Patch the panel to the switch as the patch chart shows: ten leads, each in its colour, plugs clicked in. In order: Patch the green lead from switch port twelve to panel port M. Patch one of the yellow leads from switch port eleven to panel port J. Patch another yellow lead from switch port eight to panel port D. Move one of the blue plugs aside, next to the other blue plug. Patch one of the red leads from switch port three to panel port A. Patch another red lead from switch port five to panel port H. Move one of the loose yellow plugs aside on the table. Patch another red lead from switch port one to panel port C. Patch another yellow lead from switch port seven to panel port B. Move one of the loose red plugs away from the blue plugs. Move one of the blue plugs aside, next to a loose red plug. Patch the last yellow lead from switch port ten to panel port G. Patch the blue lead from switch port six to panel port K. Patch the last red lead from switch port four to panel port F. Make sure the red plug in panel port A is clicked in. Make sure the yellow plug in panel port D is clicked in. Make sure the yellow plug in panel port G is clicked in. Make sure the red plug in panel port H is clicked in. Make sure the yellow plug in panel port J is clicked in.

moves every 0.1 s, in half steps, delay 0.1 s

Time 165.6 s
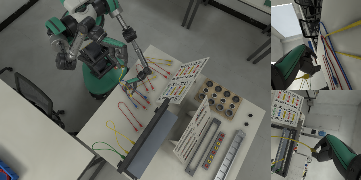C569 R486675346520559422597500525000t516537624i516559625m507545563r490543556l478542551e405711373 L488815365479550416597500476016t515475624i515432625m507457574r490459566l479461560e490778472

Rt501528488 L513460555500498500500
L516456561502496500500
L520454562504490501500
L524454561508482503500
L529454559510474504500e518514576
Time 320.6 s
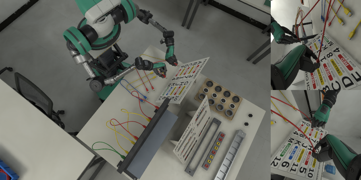C569 R548769378553569451568500573001t515536624i516559625m507545563r490543556l478541551e438773366 L575787410567554450560499580002t515466624i516442626m507455563r490457556l478458551e523785524

R441452401503496505500 L458472422498500500500t502482493i503519492e511520431
R439458401502494502500 L456472424t502481493i503520492e506520426
R439460401502494502500 L456470426498500500500t502484495i503517494e505518424
R439464401502494502500 L456468426t501490497i502511496
R439470401500494500500 L456466426498498500500t501492498i500509497
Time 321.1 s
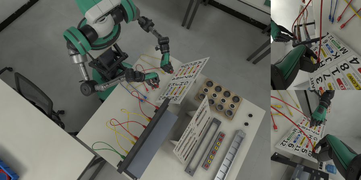C569 R534758354554572455564499576001t515536624i516559625m507545563r490543556l478541551e425767355 L564780391568554449560500580002t515465624i517442626m507455563r490457556l478458551e526789506

R435480400498492500500 L454464425
R433488400496492497500 L454462425500498502500t501489497i501512496
R433492400497492495500 L452458425t501491497i501510497
R433494400497492495500 L451458427502500502500t501490497e497488408
R431498399497492495500 L451460427502500502500t501491497e491484409
